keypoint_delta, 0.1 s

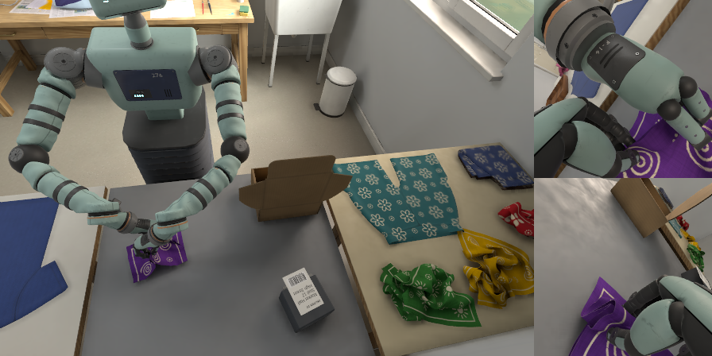R -310 886 393, 2 99 -10, 99 0 16, 1, tips 13 34 103, 17 46 104, 3 49 104. L -302 855 328, 2 99 -10, 99 0 16, 0, tips 13 -34 103, 17 -47 105, 3 -46 104. Base. Camera 1704, 5 80 59, 100 -6 0

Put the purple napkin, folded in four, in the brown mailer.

R500493501504499501495499499t500504499i500496499m500499500 L499497500496500499505500500t500494498i500506498m500502499
